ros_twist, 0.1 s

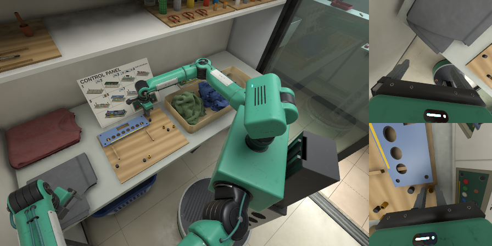R 658 -198 877, -1 0 -100, 89 -46 -1, 24. L 584 443 1021, 1 0 -100, 0 -100 0, 110. Base. Camera 180 417 1752, 20 -59 -78, -91 -40 6

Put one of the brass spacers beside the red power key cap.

right_twist: {linear: {x: 0.000, y: 0.002, z: -0.010}, angular: {x: 0.00, y: 0.00, z: 0.00}}
right_gripper: {position: 0.024}
left_twist: {linear: {x: 0.000, y: 0.000, z: 0.000}, angular: {x: 0.00, y: 0.00, z: 0.00}}
left_gripper: {position: 0.110}
cmd_vel: {linear: {x: 0.000, y: 0.000}, angular: {z: 0.00}}
